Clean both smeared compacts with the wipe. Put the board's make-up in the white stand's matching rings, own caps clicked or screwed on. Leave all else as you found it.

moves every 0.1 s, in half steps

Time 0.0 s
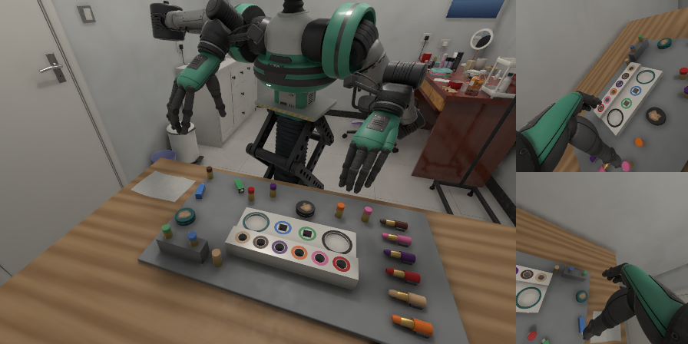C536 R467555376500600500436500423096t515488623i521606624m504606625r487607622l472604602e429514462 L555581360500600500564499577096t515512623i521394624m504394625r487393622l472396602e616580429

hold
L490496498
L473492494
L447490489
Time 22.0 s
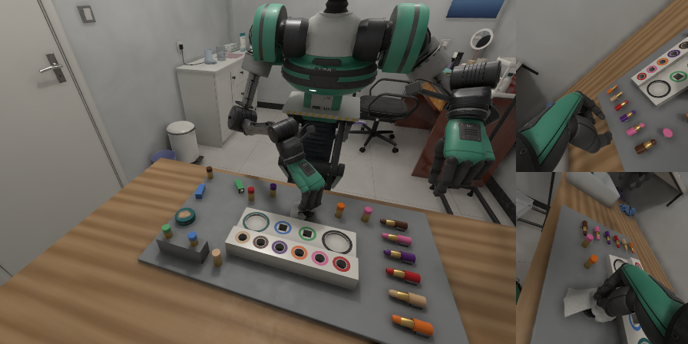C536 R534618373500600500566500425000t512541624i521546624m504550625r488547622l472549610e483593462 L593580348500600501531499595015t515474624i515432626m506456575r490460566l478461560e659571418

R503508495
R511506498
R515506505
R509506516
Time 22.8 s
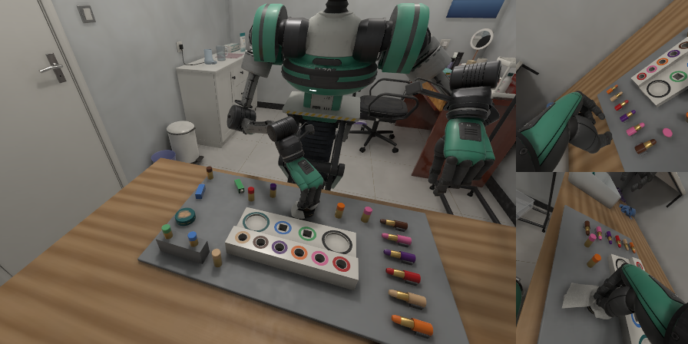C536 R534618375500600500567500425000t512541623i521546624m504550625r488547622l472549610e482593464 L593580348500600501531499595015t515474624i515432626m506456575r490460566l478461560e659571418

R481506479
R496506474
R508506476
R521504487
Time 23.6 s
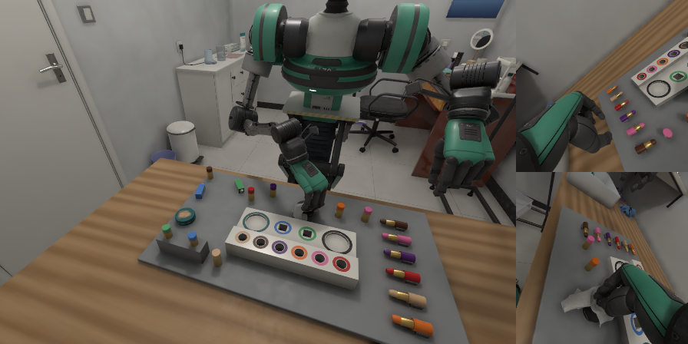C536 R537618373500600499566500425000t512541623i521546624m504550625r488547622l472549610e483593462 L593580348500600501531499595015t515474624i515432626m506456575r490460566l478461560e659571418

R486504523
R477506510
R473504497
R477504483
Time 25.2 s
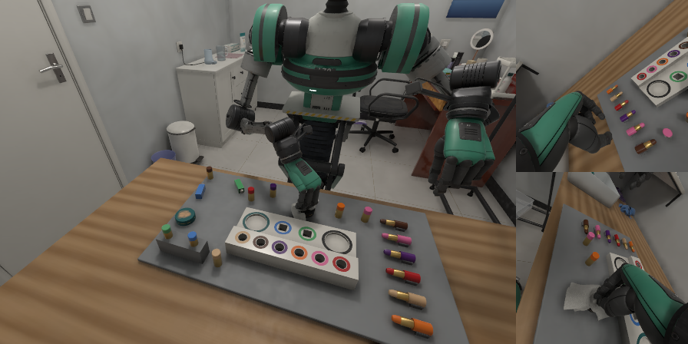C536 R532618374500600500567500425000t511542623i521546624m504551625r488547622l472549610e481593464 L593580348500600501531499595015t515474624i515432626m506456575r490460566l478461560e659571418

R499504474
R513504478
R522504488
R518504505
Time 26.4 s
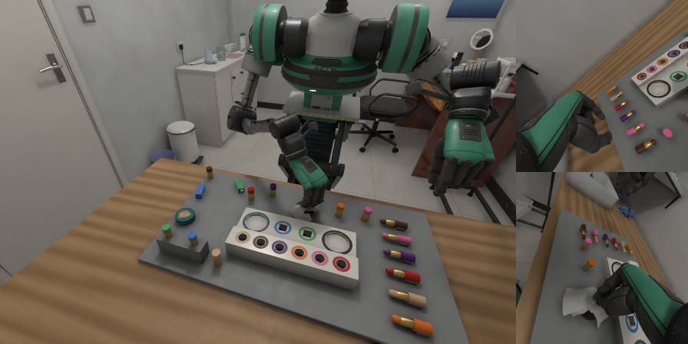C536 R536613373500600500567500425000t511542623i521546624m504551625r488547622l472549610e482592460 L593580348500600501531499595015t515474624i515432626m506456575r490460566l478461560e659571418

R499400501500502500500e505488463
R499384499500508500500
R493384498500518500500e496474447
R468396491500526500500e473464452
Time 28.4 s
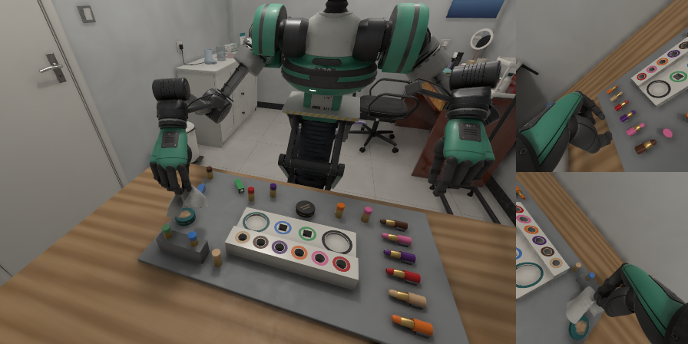C536 R455589356500600500504500400000t511542623i521546624m504551626r488547622l472549610e459576455 L593580348500600501531499595015t515474624i515432626m506456575r490460566l478461560e659571418

R490500498
R500500500500502500500
hold
hold
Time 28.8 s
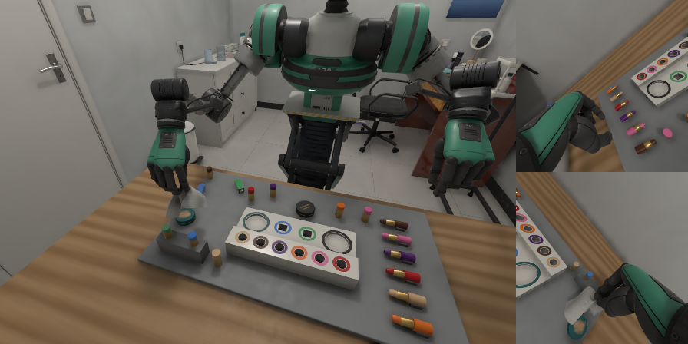C536 R454589356500600500503500400000t512542623i521546624m504551626r488547622l472549610e459576455 L593580348500600501531499595015t515474624i515432626m506456575r490460566l478461560e659571418

hold
hold
hold
hold
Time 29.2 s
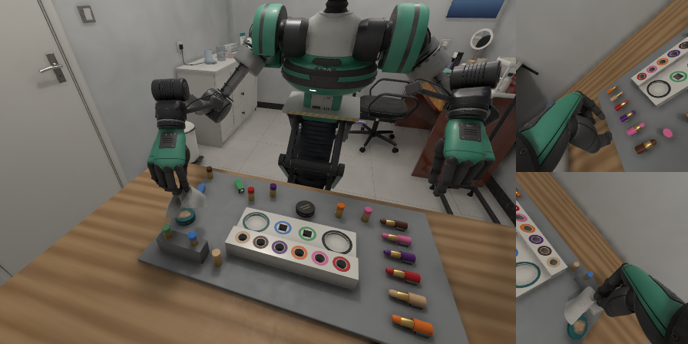C536 R454589356500600500503500400000t512542623i521546624m504551626r488547622l472549610e459576455 L593580348500600501531499595015t515474624i515432626m506456575r490460566l478461560e659571418

hold
hold
hold
hold
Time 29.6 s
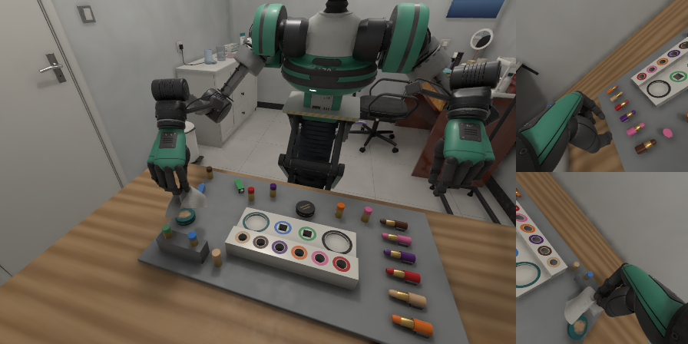C536 R454589356500600500503500400000t512542623i521546624m504551626r488547622l472549610e459576455 L593580348500600501531499595015t515474624i515432626m506456575r490460566l478461560e659571418

R491498511
R482500524
R471522539
R466548546
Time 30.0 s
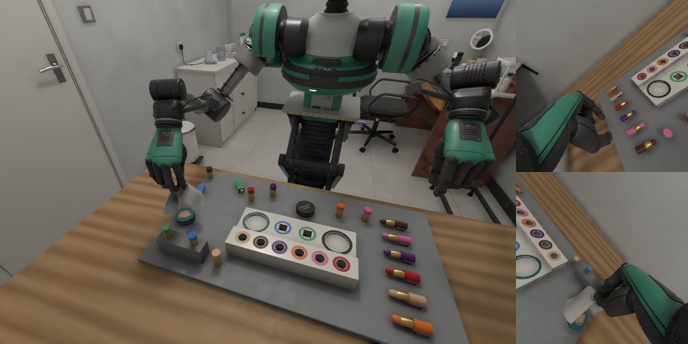C536 R450592361500600500503500400000t512542623i521546624m504551626r488547622l472549610e458577459 L593580348500600501531499595015t515474624i515432626m506456575r490460566l478461560e659571418

R471576539e507526553
R480586526
R492584512
R497570503
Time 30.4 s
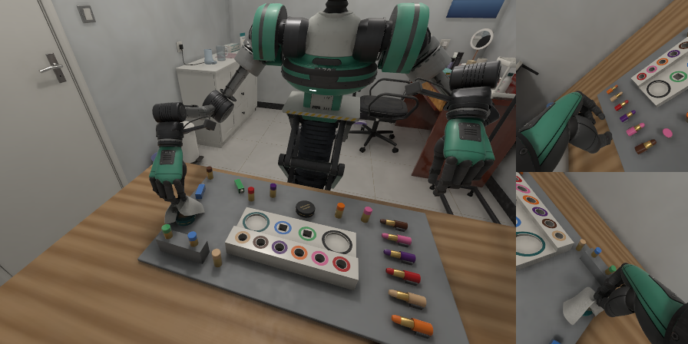C536 R447608366500600500503500400000t512542623i521546624m504551626r488547622l472549610e460582468 L593580348500600501531499595015t515474624i515432626m506456575r490460566l478461560e659571418

R500558500
R500548500
R501540501
R500530500
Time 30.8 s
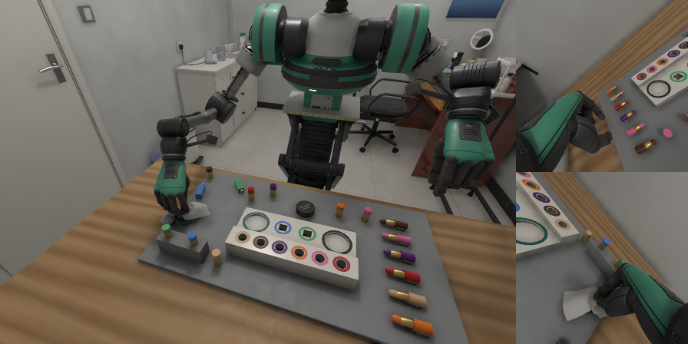C536 R447617366500600500503500400000t512542623i521547624m504551625r488547622l472549610e462584470 L593580348500600501531499595015t515474624i515432626m506456575r490460566l478461560e659571418

R502516496
R506506492
R513504496
R518504505
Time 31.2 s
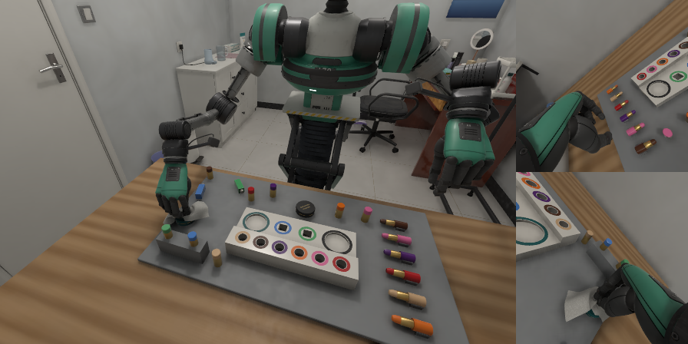C536 R448618365500600500503500400000t511542623i521546624m504551625r488547622l472549610e463584469 L593580348500600501531499595015t515474624i515432626m506456575r490460566l478461560e659571418

R509504516
R496504522
R481504517
R474504507
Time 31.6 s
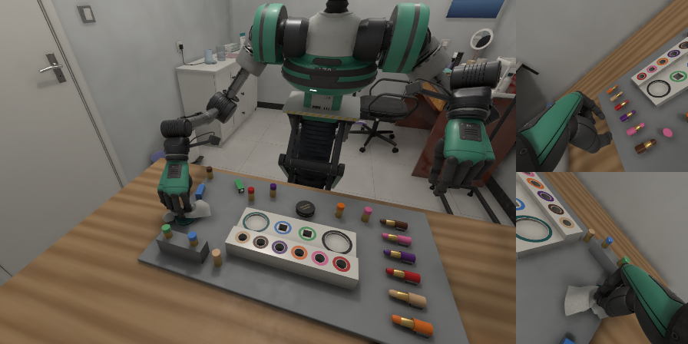C536 R447618368500600500503500400000t511542623i521546624m504551625r488547622l472549610e462585473 L593580348500600501531499595015t515474624i515432626m506456575r490460566l478461560e659571418

R476504492
R484504479
R499504474
R510504478
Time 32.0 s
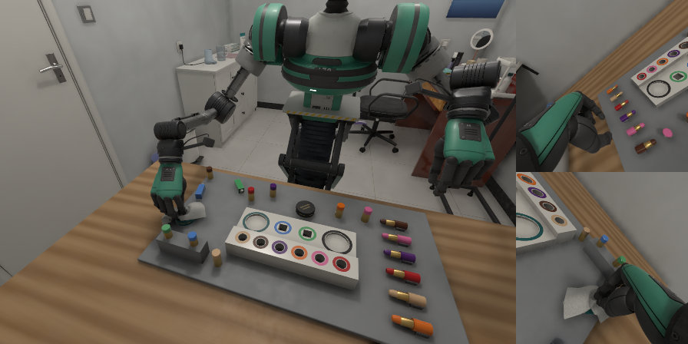C536 R445618364500600500503500400000t511542623i521546624m504551625r488547622l472549610e462583469 L593580348500600501531499595015t515474624i515432626m506456575r490460566l478461560e659571418

R521504487
R527504500
R523504514
R514504525
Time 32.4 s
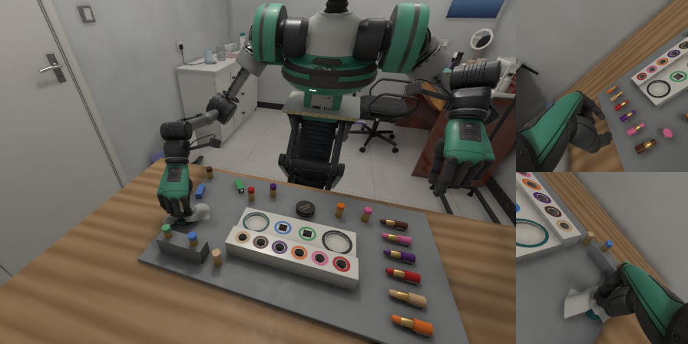C536 R449618365500600500503500400000t511542623i521546624m504551625r488547622l472549610e463584469 L593580348500600501531499595015t515474624i515432626m506456575r490460566l478461560e659571418

R497504527
R485504522
R477504510
R473504497
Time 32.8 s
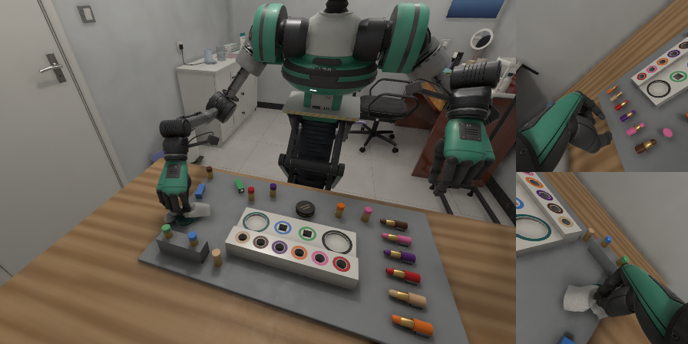C536 R446618368500600500503500400000t511542623i521546624m504551625r488547622l472549610e462584473 L593580348500600501531499595015t515474624i515432626m506456575r490460566l478461560e659571418

R480504483
R490504477
R506504476
R518504481
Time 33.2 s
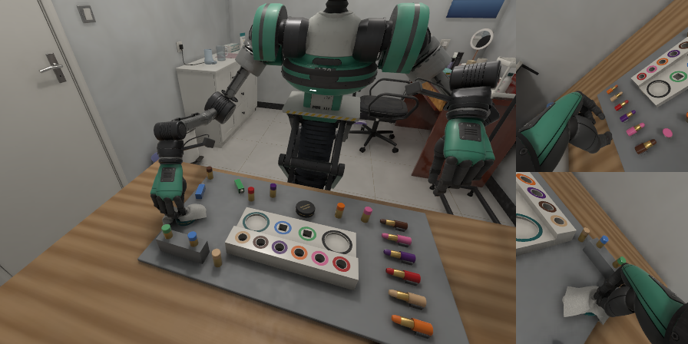C536 R445618364500600500503500400000t511542623i521546624m504551625r488547622l472549610e462583469 L593580348500600501531499595015t515474624i515432626m506456575r490460566l478461560e659571418

R527504494
R526504509
R516504521
R506504527
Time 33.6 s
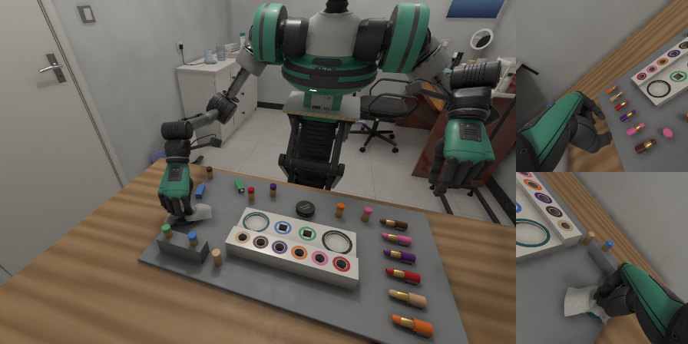C536 R449618365500600500503500400000t511542623i521546624m504551625r488547622l472549610e463584470 L593580348500600501531499595015t515474624i515432626m506456575r490460566l478461560e659571418

R490504525
R479504516
R473504503
R475504490
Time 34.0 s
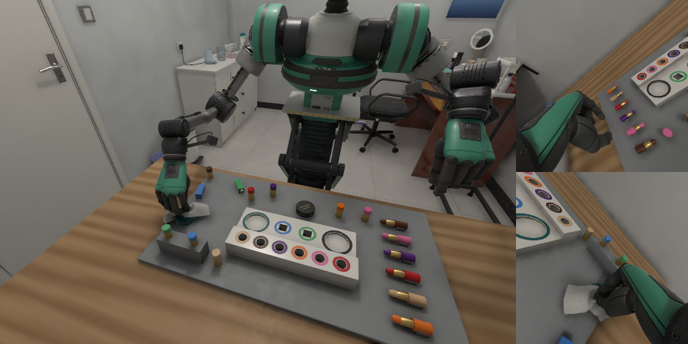C536 R446618367500600500503500400000t511542623i521546624m504551625r488547622l472549610e462584472 L593580348500600501531499595015t515474624i515432626m506456575r490460566l478461560e659571418

R486504478
R499504474
R514504480
R522504488
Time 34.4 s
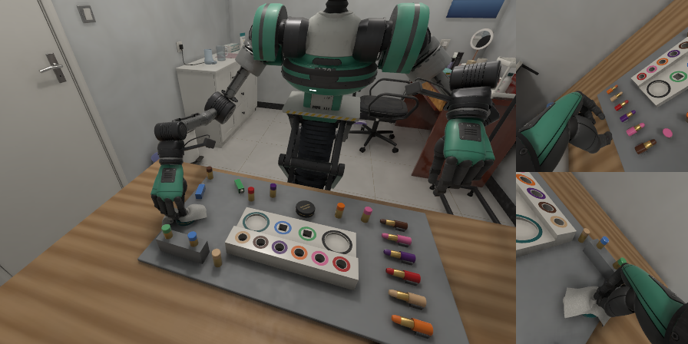C536 R446618363500600500503500400000t511542623i521546624m504551625r488547622l472549610e462583468 L593580348500600501531499595015t515474624i515432626m506456575r490460566l478461560e659571418

R520504504
R512504516
R505504517
hold
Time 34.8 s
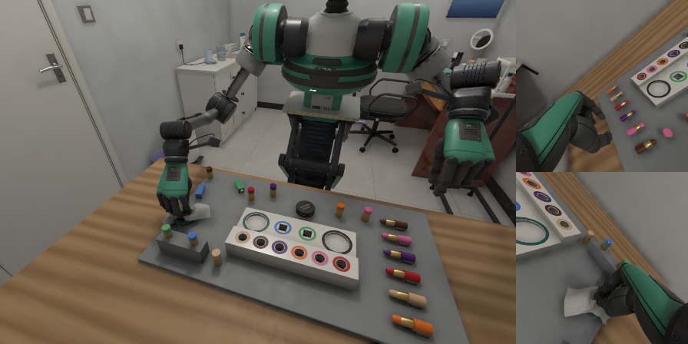C536 R448618365500600500503500400000t511542623i521546624m504551625r488547622l472549610e462584470 L593580348500600501531499595015t515474624i515432626m506456575r490460566l478461560e659571418

hold
hold
hold
R500484500
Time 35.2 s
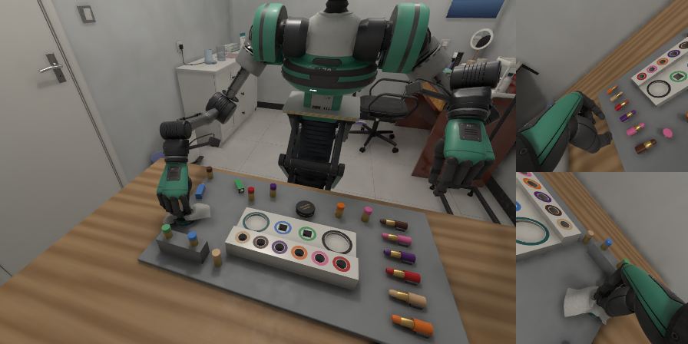C536 R448618365500600500503500400000t511542623i521546624m504551625r488547622l472549610e462584470 L593580348500600501531499595015t515474624i515432626m506456575r490460566l478461560e659571418

R500460500
R500426500
R499404501
R496390504500502500500
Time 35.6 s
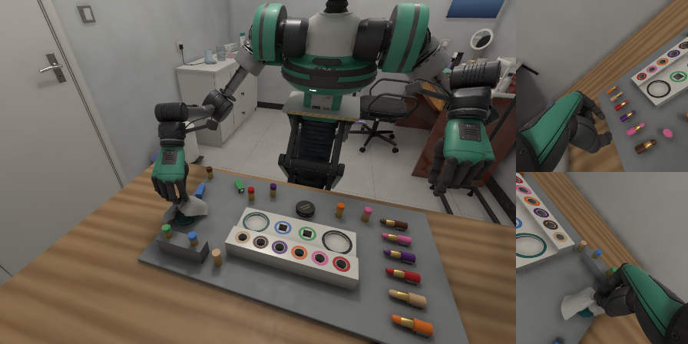C536 R448603365500600500503500400000t511542623i521546624m504551626r488547622l472549610e459582469 L593580348500600501531499595015t515474624i515432626m506456575r490460566l478461560e659571418

R492388509500508500500e481478479
R480392523500512500500e479480489
R467402538499514499500
R447422558500514500500
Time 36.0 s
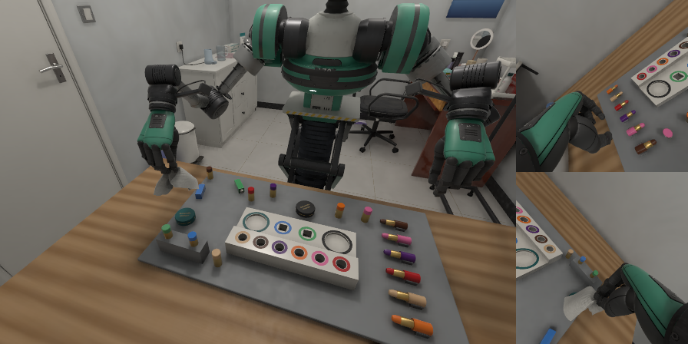C536 R443582371500600499495499400000t511542623i521546624m504551626r488547622l472549610e455577466 L593581347500600501531499595015t515474624i515432626m506456575r490460566l478461560e659571418

R436444573500512500500
R429472582500512500500
R427492584500512500500
R429516582500512500500
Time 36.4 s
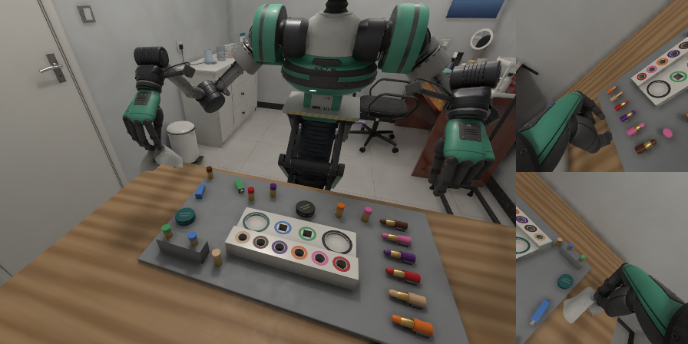C536 R429577387500600498486498401000t511542623i521547624m504551626r488547622l472549610e451575477 L593580348500600501531499595015t515474624i515432626m506456575r490460566l478461560e659571418

R432536577500512500500e516518563
R441562566500514500500
R453584555500514500500
R467600541500514500500
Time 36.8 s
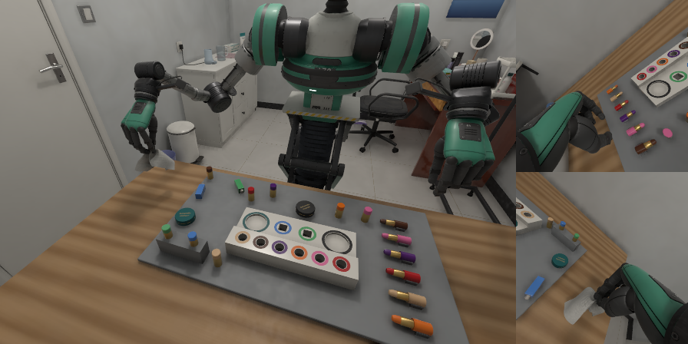C536 R418591400500600498477498403000t511542623i521547624m504551626r488547622l472549610e456580489 L593580348500600501531499595015t515474624i515432626m506456575r490460566l478461560e659571418

R476608527501512501500
R485608516501512501500
R492606509499510501500
R497592505499508501500
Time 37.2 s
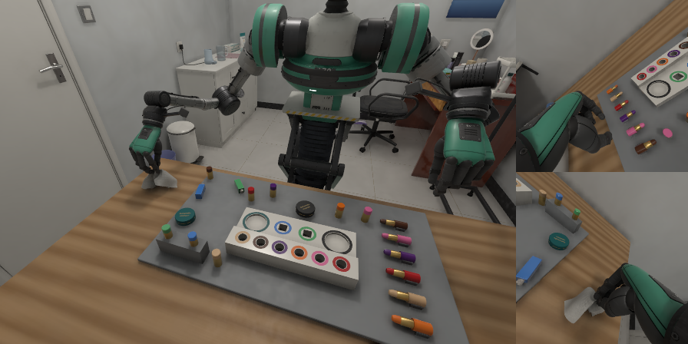C536 R415612403500600497470497405000t511542623i521547624m504551626r488547622l472549610e464585495 L593580348500600501531499595015t515474624i515432626m506456575r490460566l478461560e659571418

R500578503
R500558500
R500546500
R500526500
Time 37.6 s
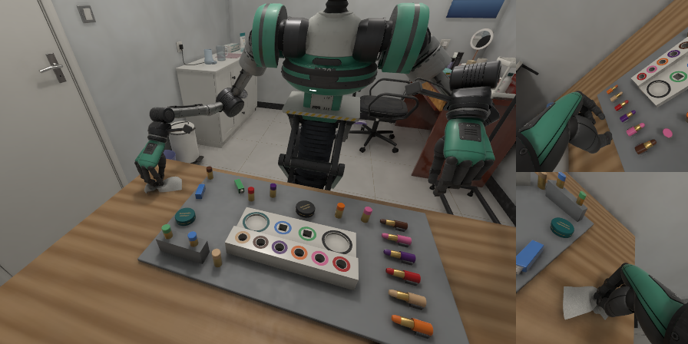C536 R415623403499600498469497405000t511542623i521547624m504551626r488547622l472549610e468588496 L593580348500600501531499595015t515474624i515432626m506456575r490460566l478461560e659571418

hold
hold
hold
Rt509536480i497480489m501488494
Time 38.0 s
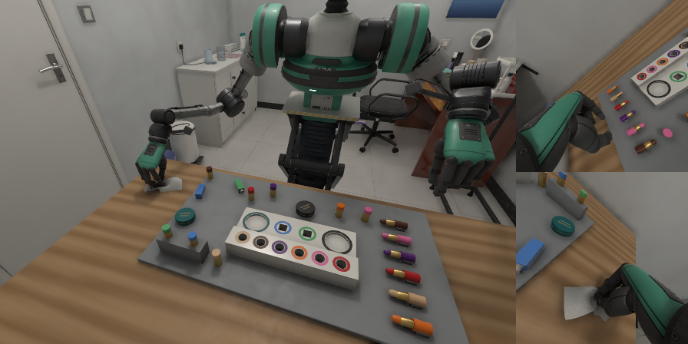C536 R415624403499600498469497405000t511542623i521547624m504551626r488547622l472549610e468588496 L593580348500600501531499595015t515474624i515432626m506456575r490460566l478461560e659571418

R500498500t507523489i499490495m500496497r499506501l498506501
Rt504498499i500511501m500512500r499516501l497517501
Rt503479501i500527502m500522501r499524500l499523500
R500498500t503475502i498526501m501518500r500519500l502522499
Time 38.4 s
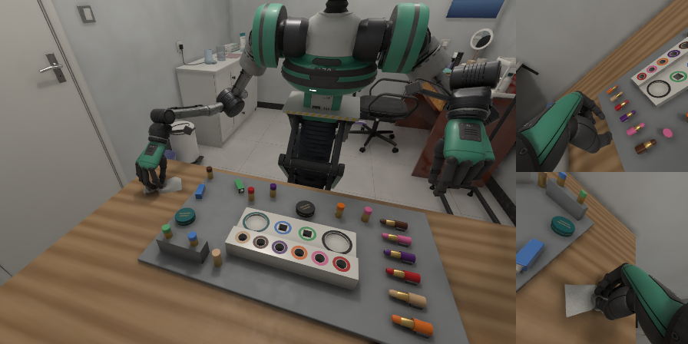C536 R415624403499600498469497405016t514533624i523563626m504566626r487565623l470568610e468588496 L593580348500600501531499595015t515474624i515432626m506456575r490460566l478461560e659571418

R500494500t502477501i498520499m501514499r501509499l502512499
R500476500t500491500i498507499m500506499r501506499l502506499
R500456500t500499500m500503500
R500434500
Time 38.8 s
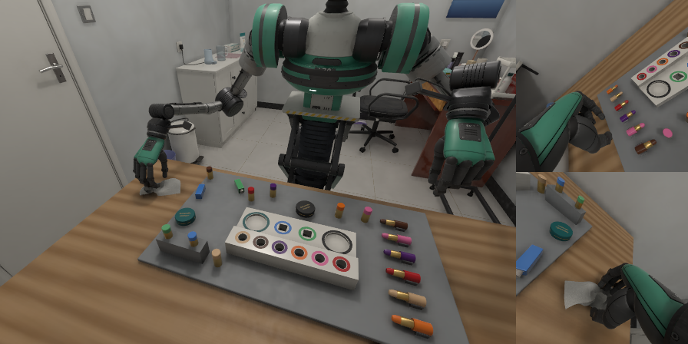C536 R415618403499600497469497405041t515519624i521575625m504575625r488574622l473577609e467587497 L593580348500600501531499595015t515474624i515432626m506456575r490460566l478461560e659571418

R500424500
R500430500
R500446500e488494489
R500470500
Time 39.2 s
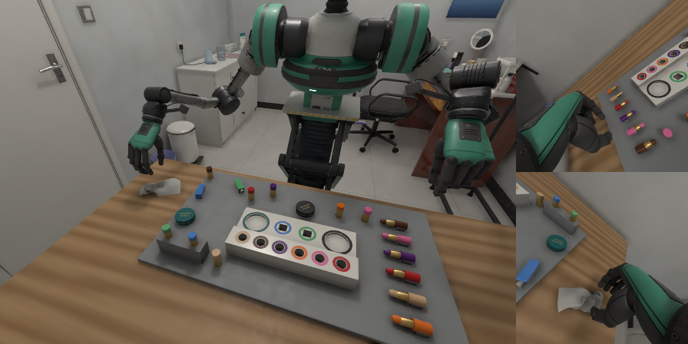C536 R415606403499600497469497405040t515519625i521575625m504575625r488575621l473577609e464585496 L593580348500600501531499595015t515474624i515432626m506456575r490460566l478461560e659571418

hold
hold
R500500500
hold
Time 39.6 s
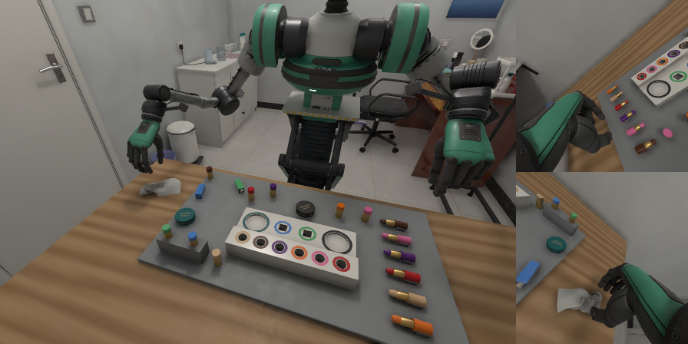C536 R415605403499600497469497405040t515519625i521575625m504575625r488575621l473577609e464585495 L593580348500600501531499595015t515474624i515432626m506456575r490460566l478461560e659571418

Rt499499500i500501501m500499500
Rt499492501i499509502m500489495r500495498l500498500
Rt500481501i497520501m501475478r501481487l502484496
Rt500474499i495524499m502471459r502466464l506466481
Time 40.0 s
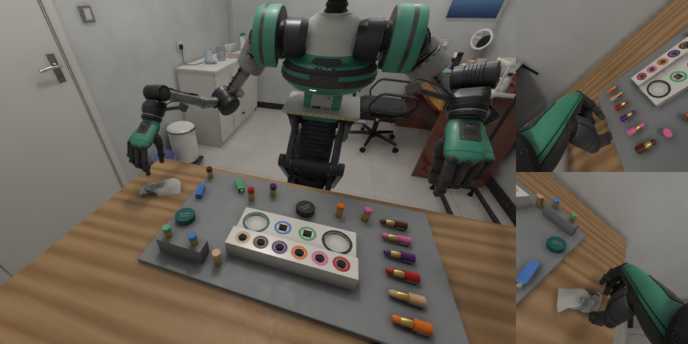C536 R415605403499600497469497405050t515507626i519589627m505556612r488561614l474567607e463585495 L593580348500600501531499595015t515474624i515432626m506456575r490460566l478461560e659571418

Rt501476498i496522497m501480460r502471455l506465463
Rm501493472r502486463l503478459
Ri499505498r501498482l501494470
Rm500500495l501500489
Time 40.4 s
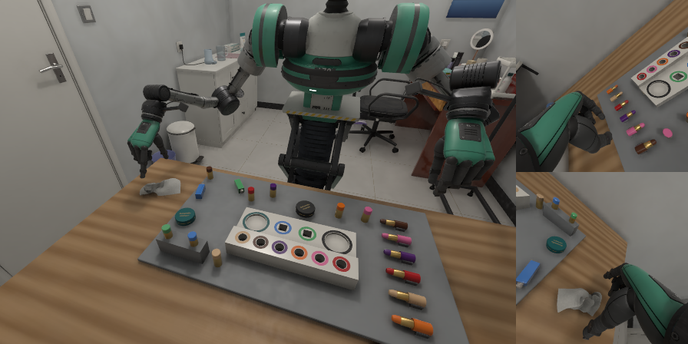C536 R415605403499600497469497405070t515488623i516603625m506543576r490539571l479538563e463585495 L593580348500600501531499595015t515474624i515432626m506456575r490460566l478461560e659571418

Rt500499500r500501495l501501495
Rl500501497
R501496499t500508501i500496500
R507484493t500512502i500491501
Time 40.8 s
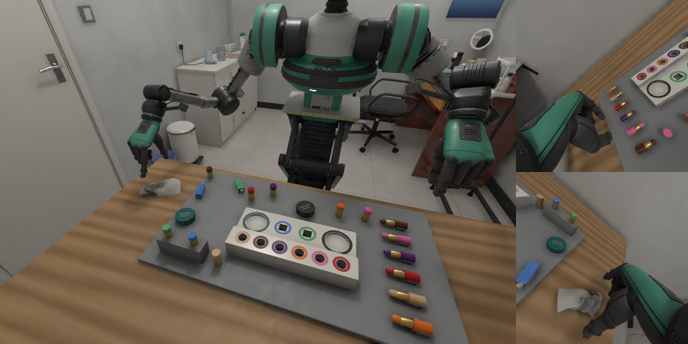C536 R416604403499600497469497405064t516492624i515598626m506543575r490540566l479539560e463585495 L593580348500600501531499595015t515474624i515432626m506456575r490460566l478461560e659571418

R517478480500498500500t500512501i500489500
R538488455501494499500t500511500
R555504432501490499500t500503500
R567516419501488499500t500504500i500502499
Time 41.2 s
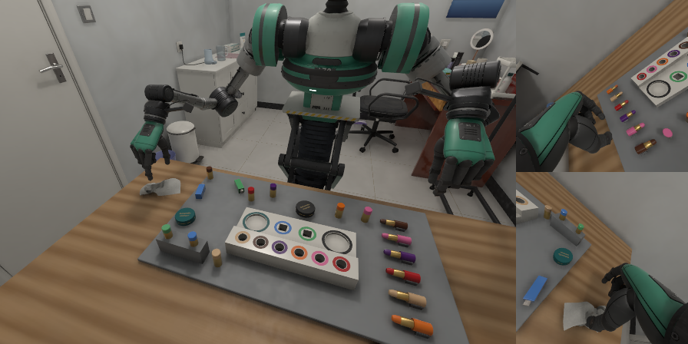C536 R424603393500600498474498404048t515503625i515590625m506543575r490540566l479539559e462585490 L593580348500600501531499595015t515474624i515432626m506456575r490460566l478461560e659571418

R571520415500488500500i500499500
R573522416500490500500t500511500i500491500m500501498r500500498l500500499
R571520418500490500500t500501500i500498500m500501500r500500499l501500500
R567520422500490500500r499500500
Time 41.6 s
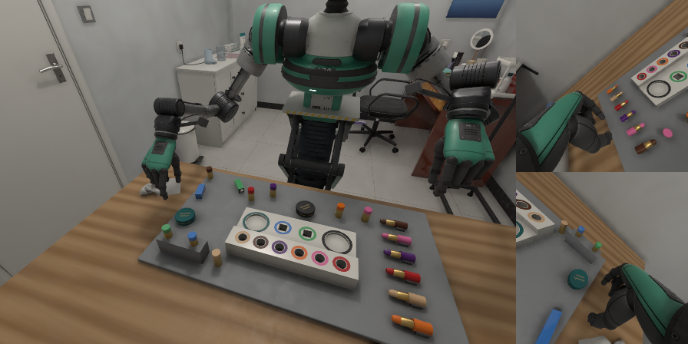C536 R438607376500600499481499402041t515509625i515586626m506544574r490540565l479539559e463586478 L593580348500600501531499595015t515474624i515432626m506456575r490460566l478461560e659571418

R559518428500490500500r500500501l500500501
R546516446500492500500
R532510464
R515504484500498500500
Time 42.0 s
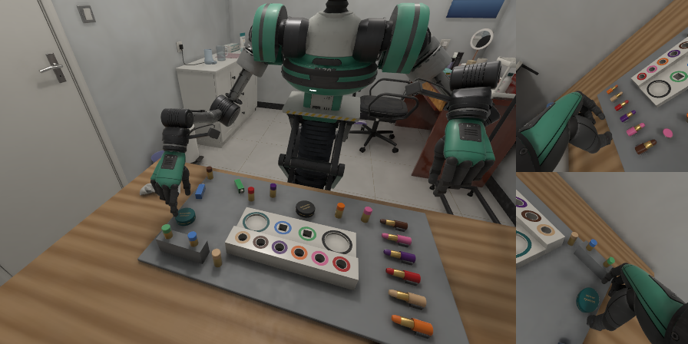C536 R446610366500600500485500401046t515505625i515588625m506544575r490540566l478539560e466586469 L593580347500600501531499595015t515474624i515432626m506456575r490460566l478461560e659571418

hold
R500500500
hold
hold
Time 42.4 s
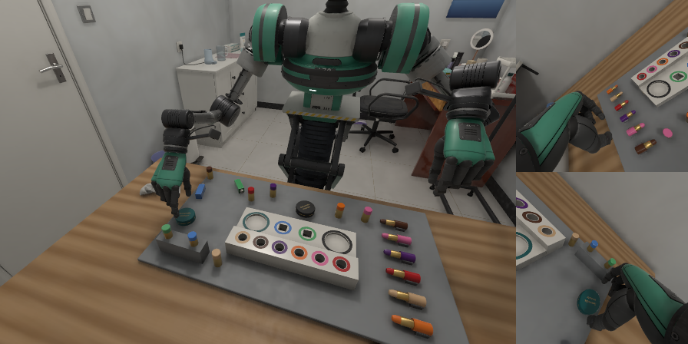C536 R446610366500600500486500401046t515505625i515588625m506544575r490540566l478539560e466586468 L593580348500600501531499595015t515474624i515432626m506456575r490460566l478461560e659571418

hold
R499516501
R497532503499500499500
R499542501
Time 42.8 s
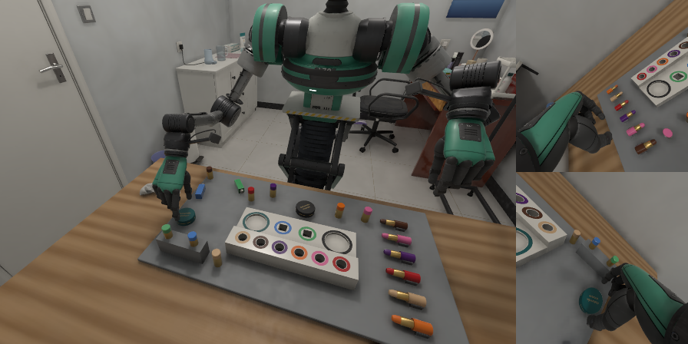C536 R446615366501600500486500401046t515505625i515588625m506544575r490540566l478539560e467587469 L593580348500600501531499595015t515474624i515432626m506456575r490460566l478461560e659571418

R497540500t500502500i500497500
R499536499t500507500i500492500
R499528501t500511500i500488500
R501516501t500510500i500489500
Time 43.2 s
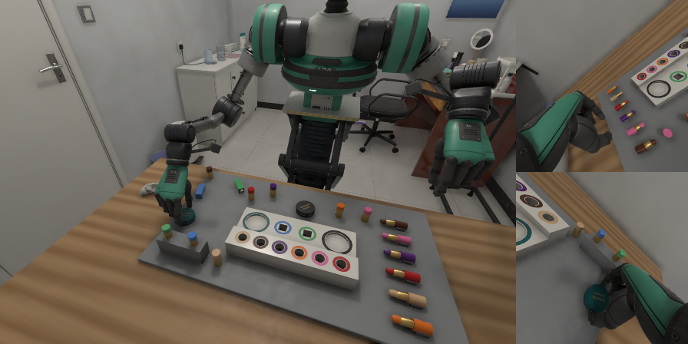C536 R446621366501600500486500401034t515513625i515579626m506544575r490540566l478539560e468588470 L593580348500600501531499595015t515474624i515432626m506456575r490460566l478461560e659571418

Rt500508500i500495500
Rt500500499m500500499
Rt501505499i501491499m500500497r500500498l501500498
Rt501511499i501486498r500500497
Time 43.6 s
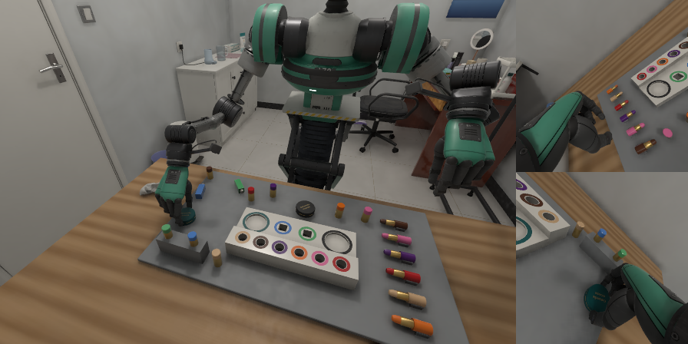C536 R446621366501600499486499401032t515514624i515578625m506544573r490540565l479539559e468588471 L593580348500600501531499595015t515474624i515432626m506456575r490460566l478461560e659571418

Rt501512499i501486498m500500497l501500497
R500500500t501515498i501484497m500500497r500500497l501500497
Rm501500497r500500497
Rm501500497r500500497l500500498
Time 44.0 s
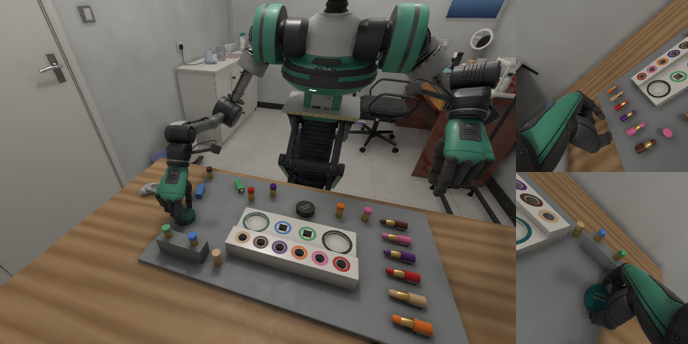C536 R446621366501600499486500401031t515514624i515577625m506544569r490540562l479539556e468588470 L593580348500600501531499595015t515474624i515432626m506456575r490460566l478461560e659571418

Ri502484498m500500497r500500497l500500498
hold
R500490500m500500497r500501497l500501498
R501474501500496500500
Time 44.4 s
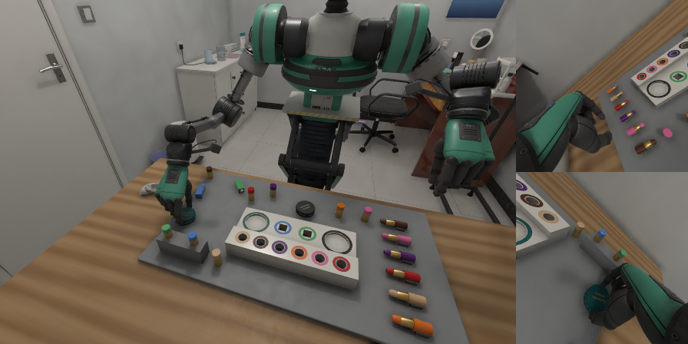C536 R446620366501600500486500401031t515514624i515577626m506544566r491540558l479540553e468588470 L593580348500600501531499595015t515474624i515432626m506456575r490460566l478461560e659571418

R507452499500490500500m500500497l500501498
R521434497500480500500r499501498
R542428492500472500500
R566434490500466500500m500501499r499501499l500501499
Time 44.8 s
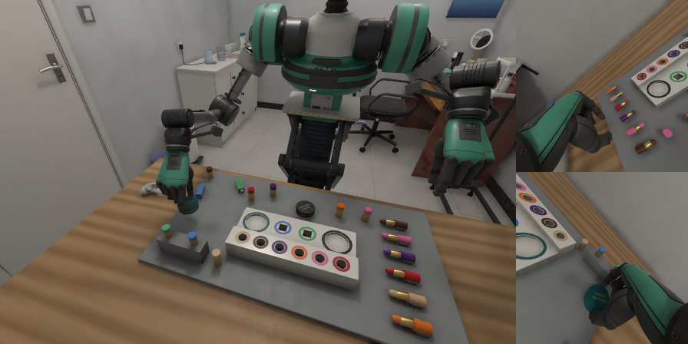C536 R452608365500600500501500400032t515514624i515577626m506544564r490541557l479540552e465586468 L593580348500600501531499595015t515474624i515432626m506456575r490460566l478461560e659571418

R586452488500464500500e507498472
R597470486500466500500
R603484483500468500500r500502499
R606494483500470500500
